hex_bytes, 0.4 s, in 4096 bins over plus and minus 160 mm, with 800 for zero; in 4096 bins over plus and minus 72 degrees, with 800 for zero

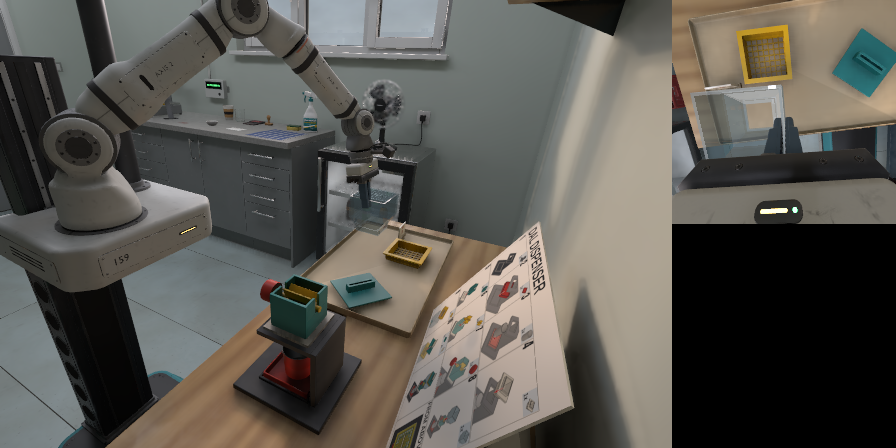R 102 346 908, 17 98 -10, -51 0 -86, 4. Base. Camera 1322, 2 42 91, 100 -4 0

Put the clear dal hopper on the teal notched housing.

99DC504EE8058017EEFEE800800800
